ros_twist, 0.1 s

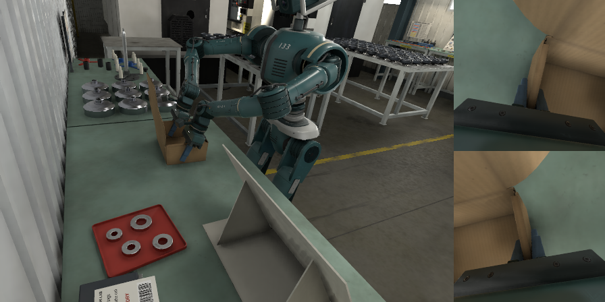R 507 -138 878, 42 -3 -90, -7 -100 1, 10. L 519 81 878, 42 -2 -91, -4 -100 0, 10. Base. Camera 810 992 1454, -41 -77 -49, -90 42 9

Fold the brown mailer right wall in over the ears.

right_twist: {linear: {x: 0.006, y: 0.004, z: 0.008}, angular: {x: -0.29, y: 0.08, z: 0.03}}
right_gripper: {position: 0.009}
left_twist: {linear: {x: 0.000, y: 0.000, z: 0.000}, angular: {x: 0.00, y: 0.00, z: 0.00}}
left_gripper: {position: 0.010}
cmd_vel: {linear: {x: 0.000, y: 0.000}, angular: {z: 0.00}}
